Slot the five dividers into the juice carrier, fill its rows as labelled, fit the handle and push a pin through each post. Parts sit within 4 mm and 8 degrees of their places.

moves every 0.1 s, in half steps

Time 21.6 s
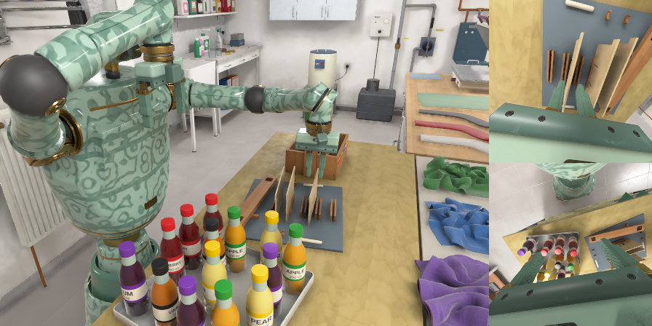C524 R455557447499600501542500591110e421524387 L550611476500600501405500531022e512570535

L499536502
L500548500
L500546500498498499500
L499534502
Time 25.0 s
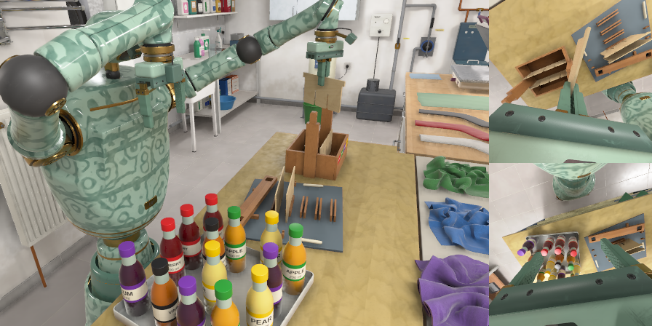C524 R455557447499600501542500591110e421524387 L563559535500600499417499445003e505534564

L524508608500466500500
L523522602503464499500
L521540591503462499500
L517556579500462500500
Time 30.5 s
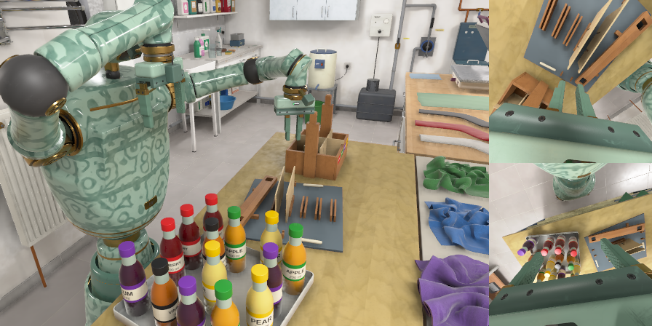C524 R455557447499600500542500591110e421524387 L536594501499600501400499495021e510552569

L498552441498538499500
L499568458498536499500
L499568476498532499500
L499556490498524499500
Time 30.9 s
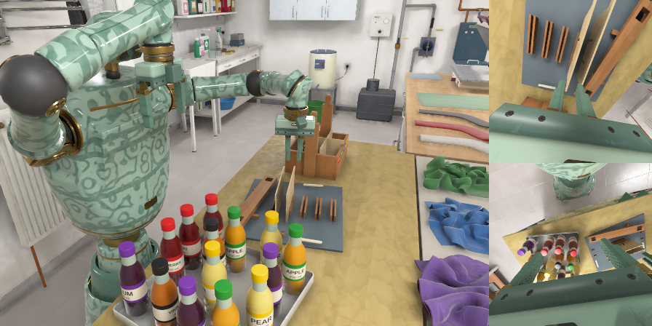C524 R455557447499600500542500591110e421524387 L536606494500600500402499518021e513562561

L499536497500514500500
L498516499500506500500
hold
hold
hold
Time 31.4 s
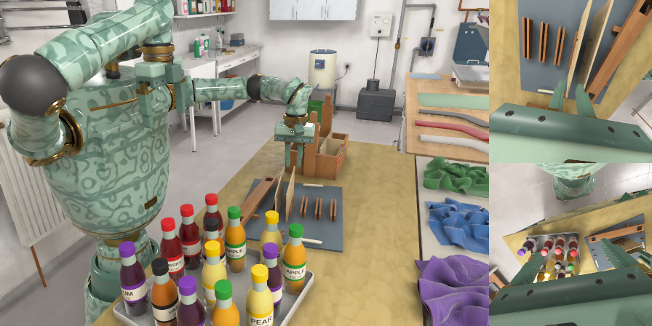C524 R455557447499600501542500591110e421524387 L536611493500600500403500524021e513565561

L499518502
L499536502
L499548502
L500544500
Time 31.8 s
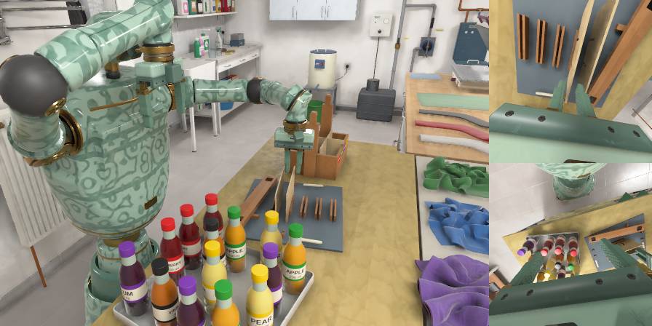C524 R455557447499600501542500591110e421524387 L536617493500600500403499524021e513569561

L500534500
L500520500
hold
hold
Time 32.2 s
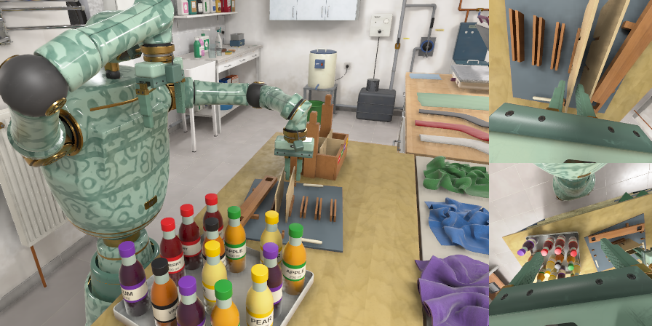C524 R455557447499600501542500591110e421524387 L536622493500600500403499524021e513572561

hold
L499500502500500500479
hold
hold
L498498499
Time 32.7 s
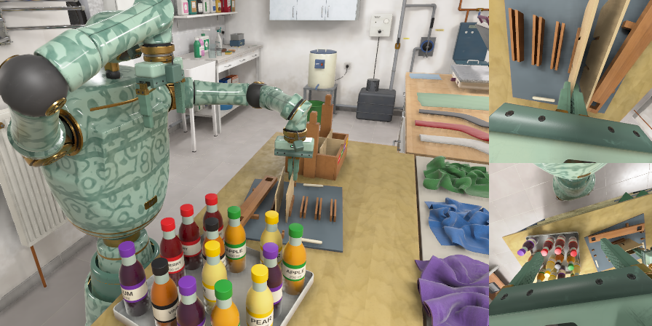C524 R455557447499600501542500591110e421524387 L536622493500600500403499524003e512572561

hold
hold
hold
L499474502
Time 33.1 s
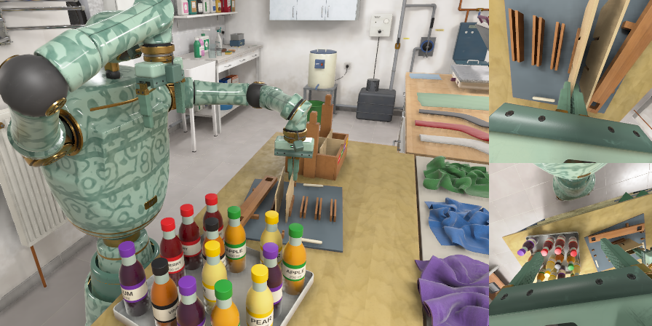C524 R455557447499600501542500591110e421524387 L536622493499600501403499524003e513572561

L502448504500498500500
L517428514500486500500
L536424529500474500500
L559434549500466500500
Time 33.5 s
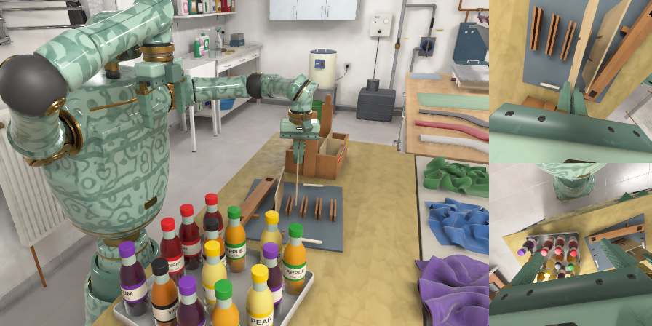C524 R455557447499600501542500591110e421524387 L542608497499600500401499512003e513564562

L574450562500464500500
L582458569500462500500
L583458570500462500500
L582460569501464498500
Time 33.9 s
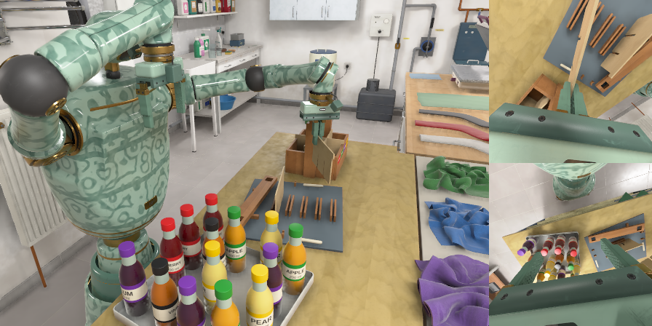C524 R455557447499600501542500591110e421524387 L559599511498600500401498485003e512558564

L578460571501464498500
L570464578501462498500
L559466585501460498500
L543472591501460498500
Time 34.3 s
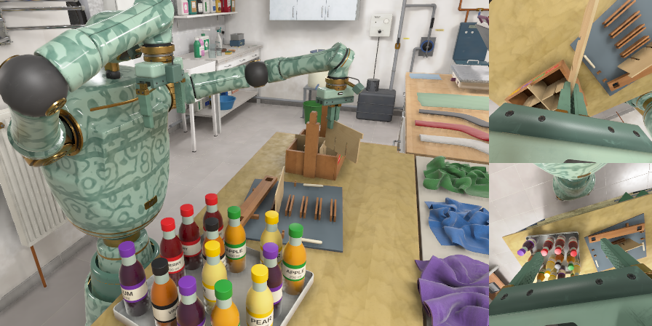C524 R455557447499600501542500591110e421524387 L572591528499600500409499458003e512554562

L526478594501460498500
L509484602501460498500
L494488607501462498500
L479492611500462500500
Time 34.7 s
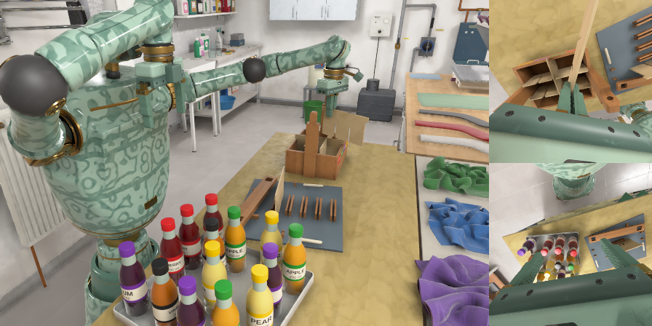C524 R455557447499600501542500591110e421524387 L574589549500600500424500435003e509552572

L470496610500462500500
L464498608500464500500
L461500609502464501500
L463504605502464501500
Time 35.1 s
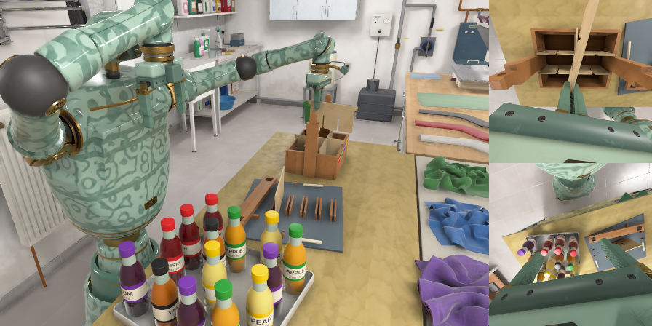C524 R455557447499600501542500591110e421524387 L566589572500600500445500417003e501553591

L468510594500464500500
L478524562500472500500
L490532529500482500500
L498524506
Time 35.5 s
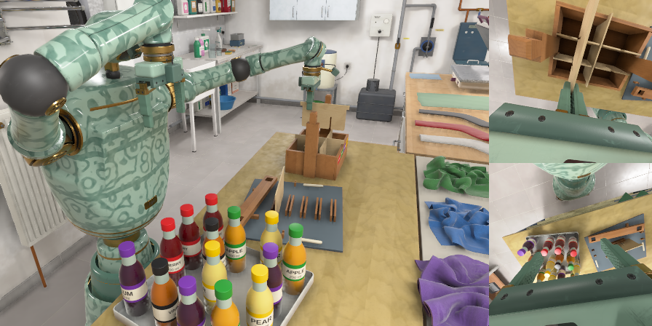C524 R455557447499600501542500591110e421524387 L563594583500600500460500408003e495557600

L500508500500498500500
hold
hold
L498510499
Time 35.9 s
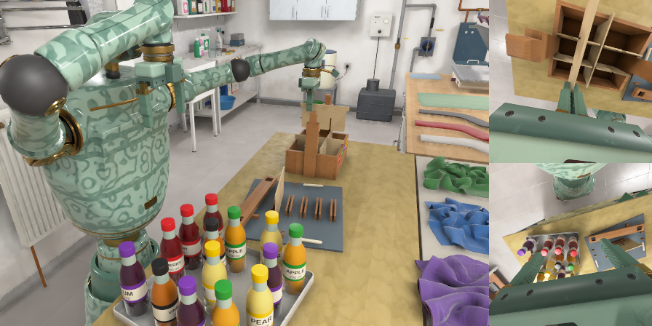C524 R455557447499600501542500591110e421524387 L563594583500600500460500408003e495557601

L498522499
L498528499
L498528499
L498540499
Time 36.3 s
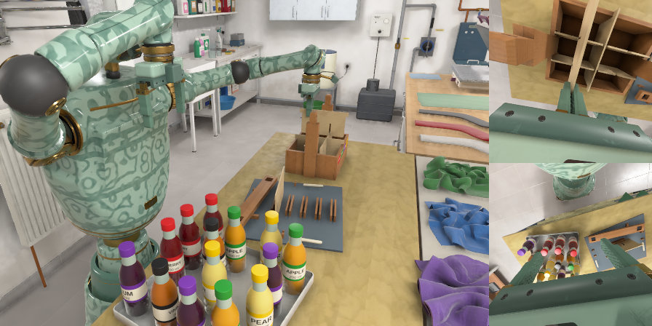C524 R455557447499600501542500591110e421524387 L563601583500600500460500408003e494559602

L500554500
L500566500
L499570502
L497564501
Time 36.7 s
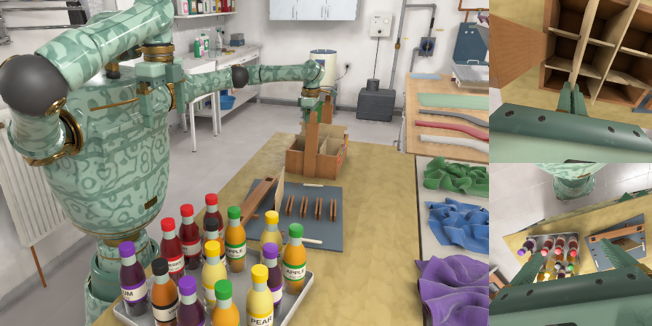C524 R455557447499600501542500591110e421524387 L563615583499600500460500408003e494564603

L497552501
L497536501e499504502
L500522500
L500510500
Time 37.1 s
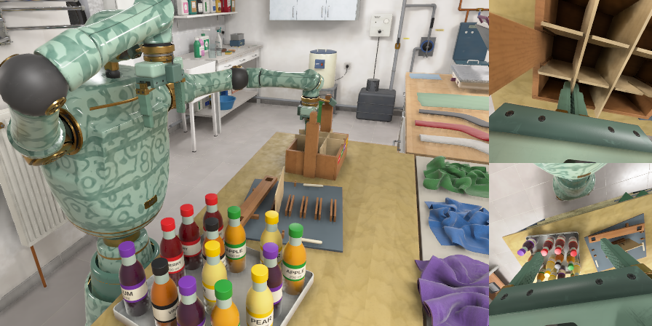C524 R455557447499600500542500591110e421524387 L563622583500600500460500408003e493565603

hold
R500500500
hold
L500500500
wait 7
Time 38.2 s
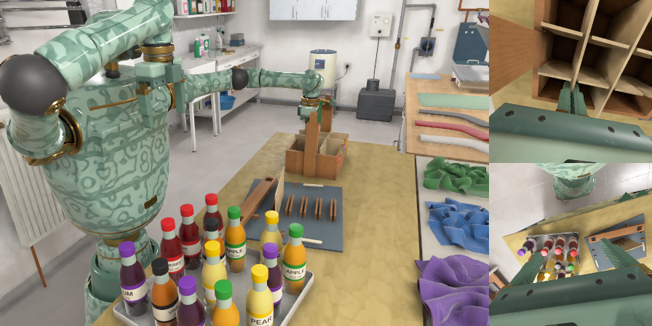C524 R455557447499600501542500591110e421524387 L563622583500600500460500408003e494565603

L500500500500500500513
hold
hold
L497484501
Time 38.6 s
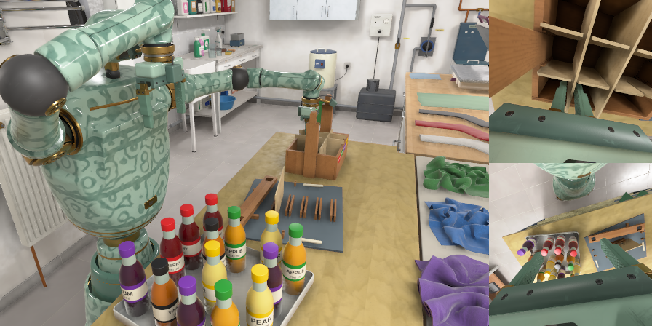C524 R455557447499600501542500591110e421524387 L563622583499600500460500408016e494565603

L497464501
L495438497500508500500
L493418493500520500500
L488416482500530500500
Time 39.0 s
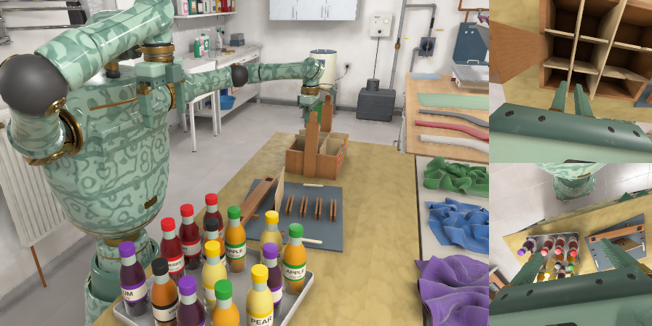C524 R455557447499600500542500591110e421524387 L562608582500600500452500412016e493562603

L479428469500534500500
L469446453500536500500
L459462439500538500506
L451480426499538502500
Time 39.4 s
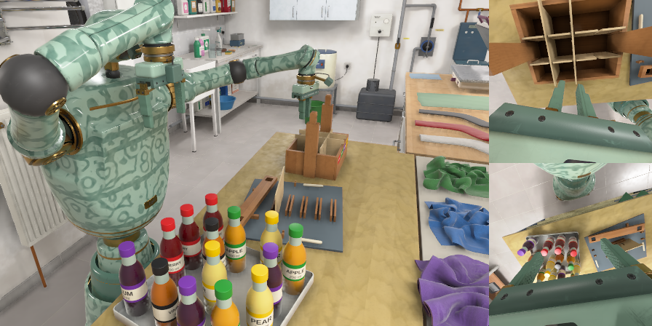C524 R455557447499600500542500591110e421524387 L556599573500600500433501426023e493559604

L444492415499538502500
L442500406499538502500
L443502405499538502500
L446506404499538502500
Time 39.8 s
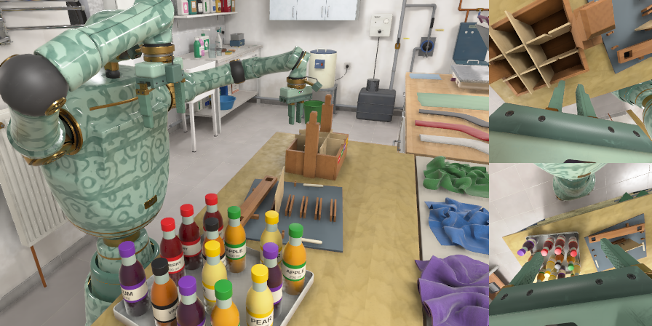C524 R455557447499600500542500591110e421524387 L544598552500600500414500449022e493559603

L450510402499538502500
L457512399499536502500
L464514399500536500500e533494455
L469518398500538500500e538496443
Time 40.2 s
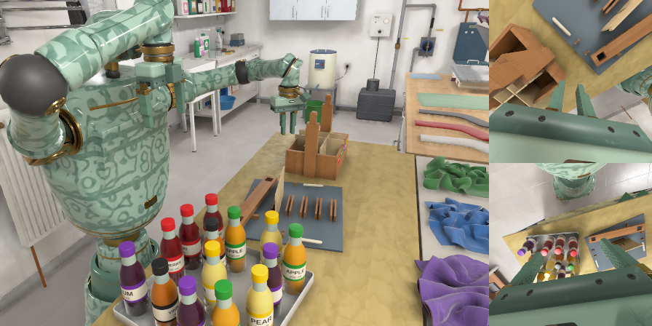C524 R455557447499600500542500591110e421524387 L535601532500600501403500474022e499558595

L473522396499538502500e539500435
L478526396499538502500
L481524396498538499500
L481526398498536499500
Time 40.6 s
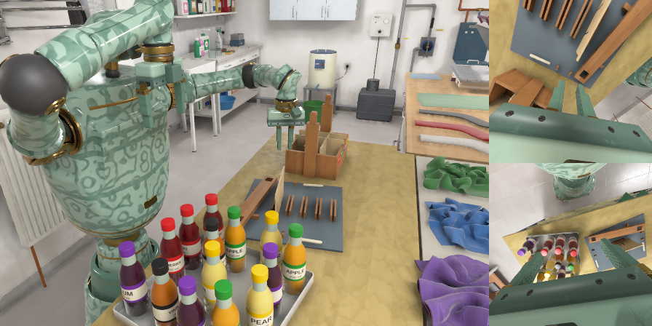C524 R455557447499600500542500591110e421524387 L531606510500600501400500501022e507559580

L482526397499536502500
L486524413499530502500
L489518437498522499500
L493510467498514499500
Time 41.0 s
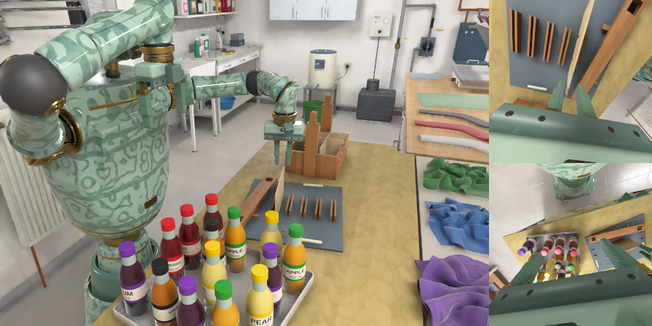C524 R455557447499600500542500591110e421524387 L528610494499600501402499521022e512562565

L498504489
hold
hold
L500502500
